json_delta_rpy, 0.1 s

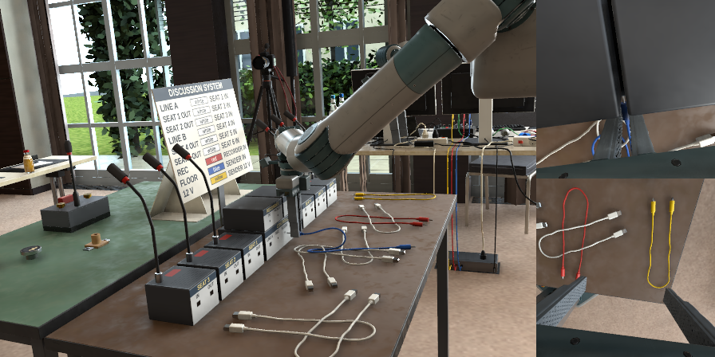R 382 -448 237, -10 0 -99, 0 -100 0, 128. L 590 -4 43, 0 0 -100, 0 -100 0, 12. Base. Camera 46 1338 516, 41 -89 -21, -91 -40 -8

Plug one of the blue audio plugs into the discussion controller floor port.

{"left": {"position": {"x": 2.2, "y": -0.2, "z": 0.2}, "grip": 0.00}}
